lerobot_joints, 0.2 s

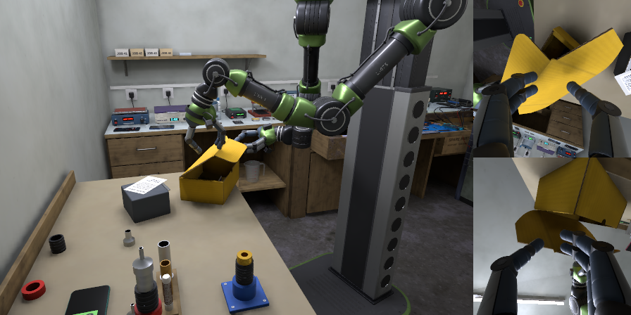R joints -44 -34 116 -92 -93 -14, 401 -222 131, 96 -19 -21, 12 94 -31, 25, tips 0 -21 146, 12 21 147, -12 20 147. L joints -30 34 83 3 -88 -158, 579 -112 182, -27 -17 -95, 95 -23 -23, 45, tips 0 32 146, 12 -31 147, -12 -30 146. Torso joints 652. Base. Camera 980 751 485, -47 -81 -34, -86 50 0
{"right_j1.pos": -43.9, "right_j2.pos": -33.6, "right_j3.pos": 115.9, "right_j4.pos": -91.7, "right_j5.pos": -93.0, "right_j6.pos": -14.2, "right_grip.pos": 20, "right_thumb_x.pos": 0.0, "right_thumb_y.pos": -21.5, "right_thumb_z.pos": 145.5, "right_index_x.pos": 11.5, "right_index_y.pos": 20.6, "right_index_z.pos": 146.6, "right_middle_x.pos": -11.5, "right_middle_y.pos": 20.1, "right_middle_z.pos": 146.8, "left_j1.pos": -29.5, "left_j2.pos": 34.3, "left_j3.pos": 83.3, "left_j4.pos": 2.5, "left_j5.pos": -88.2, "left_j6.pos": -157.7, "left_grip.pos": 36, "left_thumb_x.pos": 0.0, "left_thumb_y.pos": 31.9, "left_thumb_z.pos": 145.6, "left_index_x.pos": 11.5, "left_index_y.pos": -30.8, "left_index_z.pos": 146.6, "left_middle_x.pos": -11.5, "left_middle_y.pos": -30.0, "left_middle_z.pos": 146.4, "t1.pos": 652.0, "forward.pos": 0.0, "left.pos": 0.0, "turn_left.pos": 0.0}

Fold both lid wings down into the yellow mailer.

{"right_j1.pos": -35.5, "right_j2.pos": -31.6, "right_j3.pos": 123.1, "right_j4.pos": -81.5, "right_j5.pos": -89.2, "right_j6.pos": -22.9, "right_grip.pos": 20, "right_thumb_x.pos": 0.0, "right_thumb_y.pos": -21.4, "right_thumb_z.pos": 145.6, "right_index_x.pos": 11.5, "right_index_y.pos": 20.9, "right_index_z.pos": 146.6, "right_middle_x.pos": -11.5, "right_middle_y.pos": 19.9, "right_middle_z.pos": 147.0, "left_j1.pos": -29.6, "left_j2.pos": 28.6, "left_j3.pos": 90.6, "left_j4.pos": 2.1, "left_j5.pos": -82.7, "left_j6.pos": -158.0, "left_grip.pos": 36, "left_thumb_x.pos": 0.0, "left_thumb_y.pos": 32.0, "left_thumb_z.pos": 145.8, "left_index_x.pos": 11.5, "left_index_y.pos": -30.4, "left_index_z.pos": 146.5, "left_middle_x.pos": -11.5, "left_middle_y.pos": -30.2, "left_middle_z.pos": 146.1, "t1.pos": 652.0, "forward.pos": 0.1, "left.pos": -0.1, "turn_left.pos": 0.0}
